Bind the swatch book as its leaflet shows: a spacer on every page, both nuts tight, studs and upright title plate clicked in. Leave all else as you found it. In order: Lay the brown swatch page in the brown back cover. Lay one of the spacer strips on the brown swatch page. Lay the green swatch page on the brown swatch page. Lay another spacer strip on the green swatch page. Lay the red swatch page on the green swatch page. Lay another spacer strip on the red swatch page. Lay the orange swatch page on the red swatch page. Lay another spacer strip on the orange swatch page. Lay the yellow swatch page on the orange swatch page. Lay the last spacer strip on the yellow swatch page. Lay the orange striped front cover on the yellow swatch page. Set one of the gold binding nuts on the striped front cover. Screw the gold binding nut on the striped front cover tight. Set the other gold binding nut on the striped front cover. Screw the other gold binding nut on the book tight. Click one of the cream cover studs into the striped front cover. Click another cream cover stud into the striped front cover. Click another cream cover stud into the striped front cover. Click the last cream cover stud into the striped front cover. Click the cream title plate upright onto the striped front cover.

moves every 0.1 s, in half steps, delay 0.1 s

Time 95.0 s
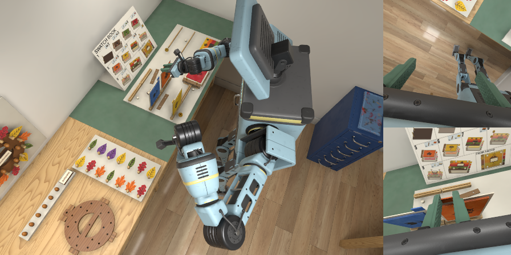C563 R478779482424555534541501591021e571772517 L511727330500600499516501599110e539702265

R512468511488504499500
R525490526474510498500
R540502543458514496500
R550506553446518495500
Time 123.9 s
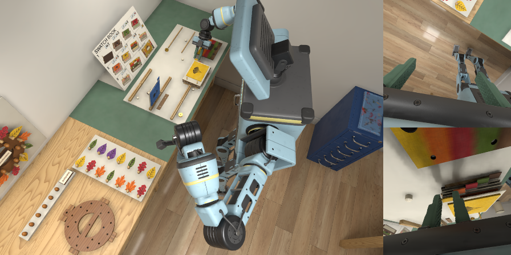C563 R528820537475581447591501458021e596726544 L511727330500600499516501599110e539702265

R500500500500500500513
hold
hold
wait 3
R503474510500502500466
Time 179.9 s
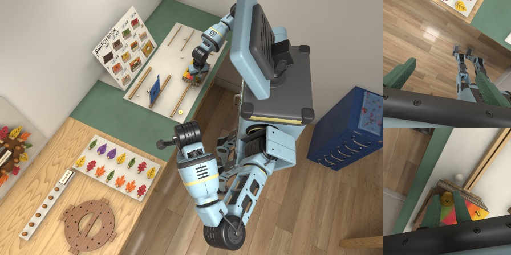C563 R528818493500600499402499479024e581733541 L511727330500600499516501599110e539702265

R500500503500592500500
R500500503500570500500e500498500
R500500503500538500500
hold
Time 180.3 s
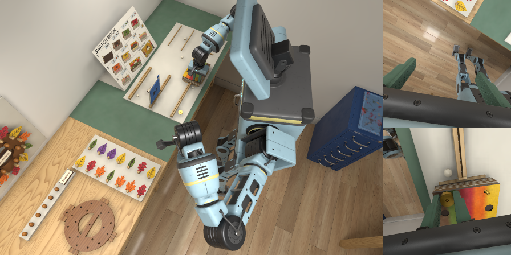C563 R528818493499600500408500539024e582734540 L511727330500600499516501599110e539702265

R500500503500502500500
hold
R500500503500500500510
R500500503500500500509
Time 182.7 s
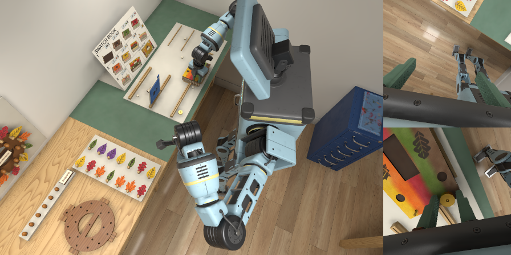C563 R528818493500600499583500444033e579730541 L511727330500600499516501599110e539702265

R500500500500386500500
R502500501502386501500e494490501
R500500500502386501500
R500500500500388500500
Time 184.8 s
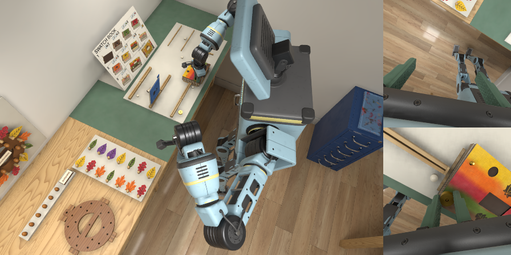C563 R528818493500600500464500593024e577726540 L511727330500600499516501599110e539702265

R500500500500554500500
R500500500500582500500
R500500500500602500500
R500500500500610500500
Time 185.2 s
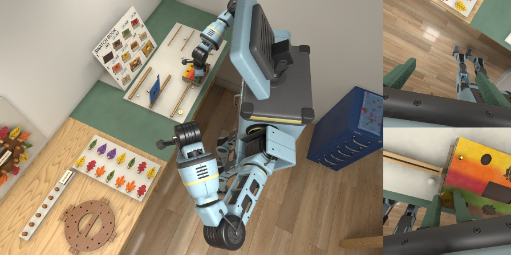C563 R528818493500600500500500600024e577726540 L511727330500600499516501599110e539702265

R500500500500612500500e503504500
R499500502500614500500
R499500502500614500500
R500500500500614500500
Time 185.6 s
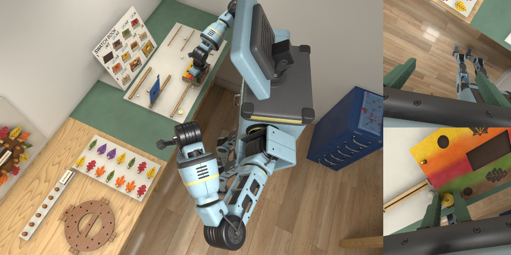C563 R528818493500600500574500567024e577727540 L511727330500600499516501599110e539702265

R500500500500614500500e502504501
R500500500500614500500
R500500500500612500500
R500500500500614500500
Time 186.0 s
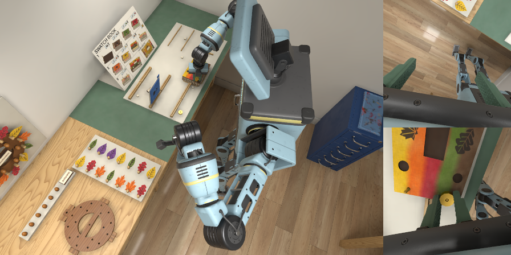C563 R528818493500600500600500490024e578729541 L511727330500600499516501599110e539702266

R502500501500614500500
R502500501500614500500e503502500
R500500500500614500500
R499500502500614500500
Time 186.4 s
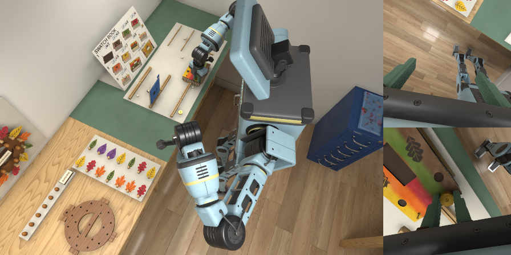C563 R528818493500600500559500420024e579730541 L511727330500600499516501599110e539702265

R500500500500614500500
R500500500500614500500e503502500
R500500500500614500500
R500500500500612500500
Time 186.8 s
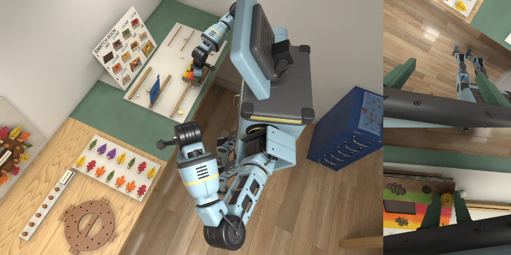C563 R528818493500600500469500405024e580731540 L511727330500600499516501599110e539702265

R500500500500614500500
R500500500500614500500
R500500500500614500500e502502501
R500500500500612500500
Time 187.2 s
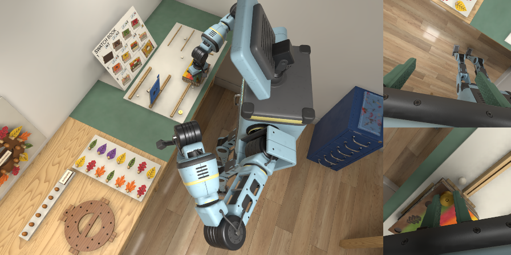C563 R528818493500600500413500451024e581733540 L511727330500600499516501599110e539702265

R500500500500608500500
R500500500500594500500
R500500500500572500500
R500500500500538500500
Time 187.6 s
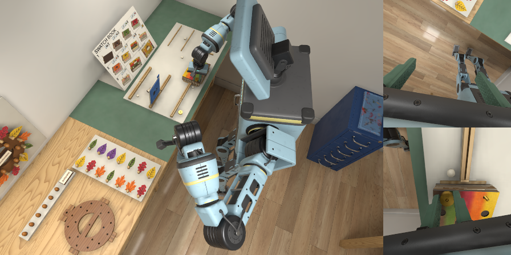C563 R528818493500600500403500525024e582734540 L511727330500600499516501599110e539702265

R500500500500512500500
hold
hold
R500500500500500500510
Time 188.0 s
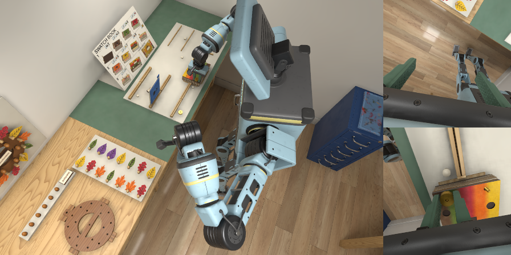C563 R528818493500600500409500542024e582734540 L511727330500600499516501599110e539702265

R500500500500500500509
hold
hold
R500500500500486500500
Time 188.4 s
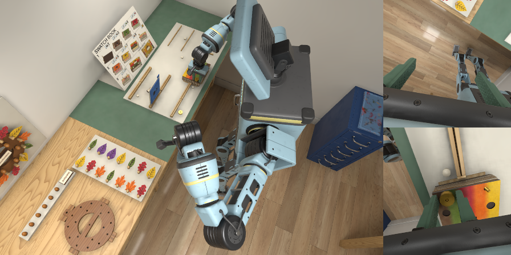C563 R528818493500600500409500542033e582734540 L511727330500600499516501599110e539702265

R500500500500462500500
R500500500500434500500e494490501
R500500500500408500500
R500500500500392500500
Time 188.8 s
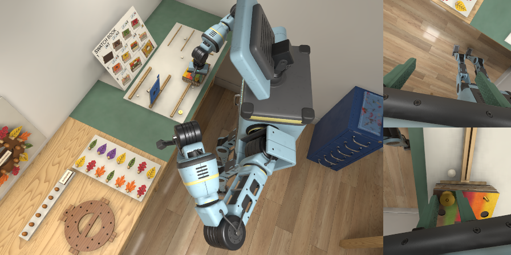C563 R528818493500600500400500507033e582734540 L511727330500600499516501599110e539702265

R500500500500386500500
R500500500500388500500
R500500500500388500500e494490501
R500500500500386500500
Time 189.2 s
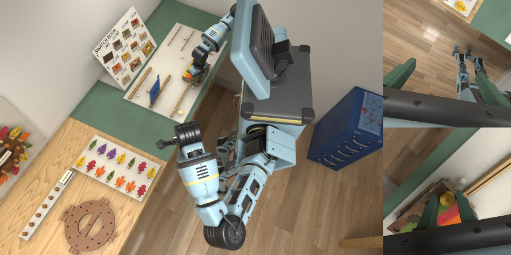C563 R528818493500600500428500431033e581733541 L511727330500600499516501599110e539702265

R498500499500386500500
R500502500500386500500
R500500500500388500500
R500500500500388500500e493490500
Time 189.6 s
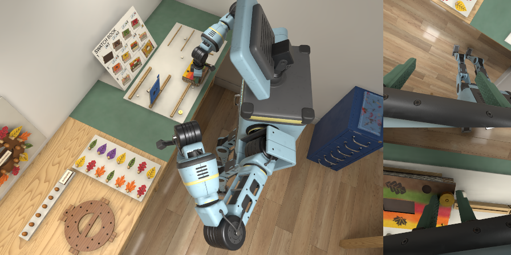C563 R528818493500600499503499400033e580731541 L511727330500600499516501599110e539702265

R500500500500386500500
R500498500500386500500
R500500500500386500500
R500500500500388500500e493492500
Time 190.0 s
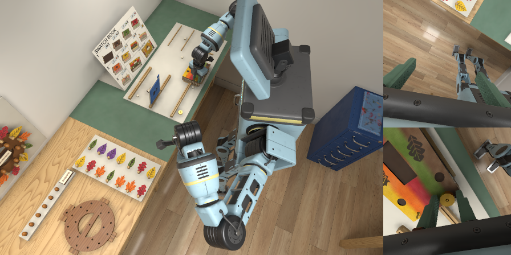C563 R528818493500600499577500436033e579730541 L511727330500600499516501599110e539702265

R502500501500388500500
R500500500500386500500
R500500500502386501500
R500500500502386501500e493490500
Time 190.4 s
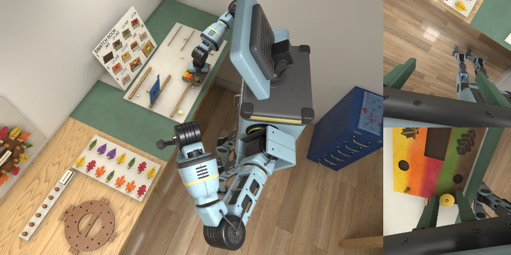C563 R528818493500600500599500514033e578729541 L511727330500600499516501599110e539702265

R500500500500386500500
R498500499500388500500
R500500500500388500500
R500500500500386500500
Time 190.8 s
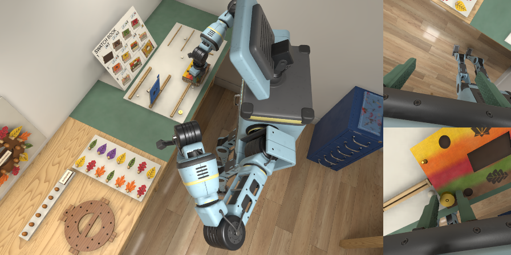C563 R528818493500600500556500583033e577727540 L511727330500600499516501599110e539702265

R500500500500388500500e493488500
R500500500500398500500
R500500500500418500500
R500500500500446500500
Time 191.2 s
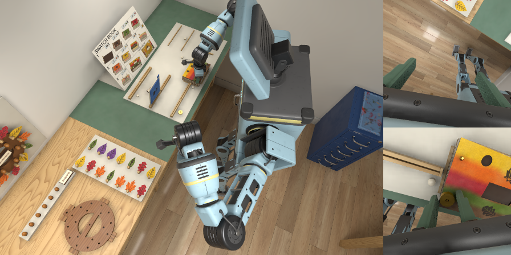C563 R528818493500600500475500597033e576725540 L511727330500600499516501599110e539702265

R500500500500476500500
hold
hold
R500500500500500500468
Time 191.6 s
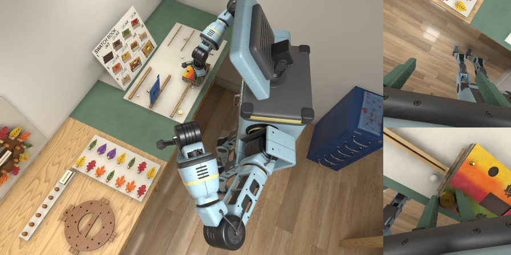C563 R528818493500600500465500594033e576725540 L511727330500600499516501599110e539702265

hold
hold
hold
R500500500500506500500
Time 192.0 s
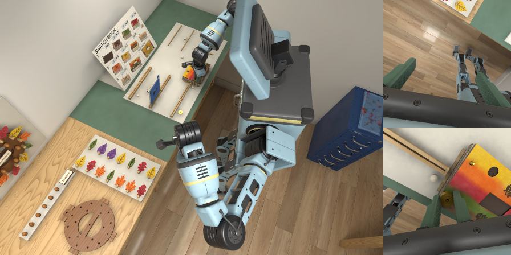C563 R528818493500600500465500594024e576725540 L511727330500600499516501599110e539702265

R500500500500526500500
R500500500500552500500
R500500500500582500500
R500500500500602500500e503504500
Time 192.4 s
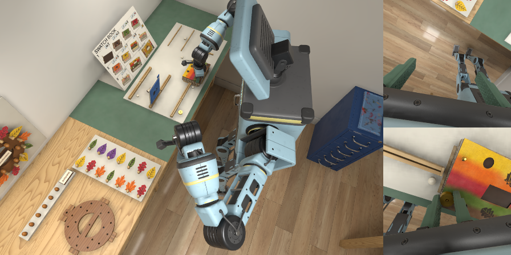C563 R528818493500600500492500600024e576726540 L511727330500600499516501599110e539702265

R500500500500610500500
R500500500500612500500
R500500500500614500500
R500500500500614500500e504504501
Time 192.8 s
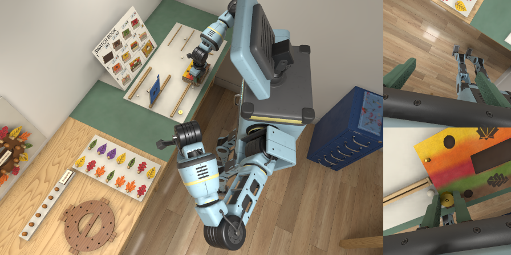C563 R528818493500600500574500567024e578728540 L511727330500600499516501599110e539702265

R500500500500612500500
R500500500500614500500
R500500500500614500500
R500500500500612500500e503502502
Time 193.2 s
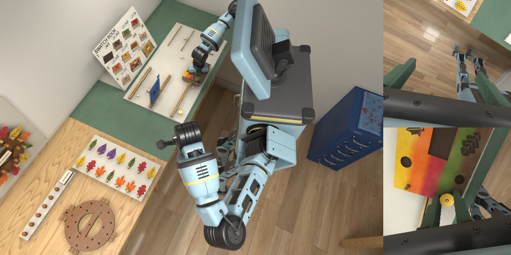C563 R528818493500600500600500500024e578729540 L511727330500600499516501599110e539702265

R500500500500614500500
R500500500500614500500
R500500500500614500500
R500500500500614500500e504502501
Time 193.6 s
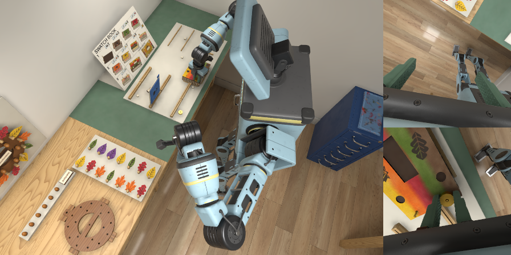C563 R528818493500600500567500426024e579730540 L511727330500600499516501599110e539702265

R500500500500614500500
R500500500500614500500
R502498501500614500500
R502498501500614500500e504502501
